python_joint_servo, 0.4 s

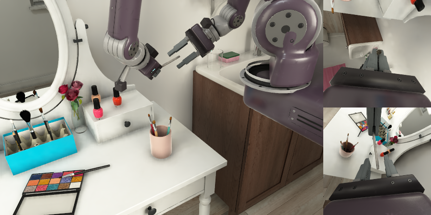R joints -28 45 6 110 -55 -45 141, 455 167 293, 26 80 -54, 66 26 70, 40. L joints 41 30 26 110 -101 -54 -15, 424 267 286, 51 -61 -60, 86 29 43, 7. Torso joints 815. Camera -242 614 585, 76 -42 -50, -50 -86 -4
right.servo_j([-0.485, 0.793, 0.110, 1.917, -0.965, -0.789, 2.465])
right.gripper.move(0.040)
left.servo_j([0.709, 0.519, 0.458, 1.924, -1.763, -0.949, -0.269])
left.gripper.move(0.007)
torso.move(0.815)

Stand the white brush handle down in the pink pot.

right.servo_j([-0.365, 0.693, 0.111, 2.027, -1.159, -0.849, 2.494])
left.servo_j([0.695, 0.497, 0.459, 1.937, -1.762, -0.916, -0.283])
left.gripper.move(0.005)
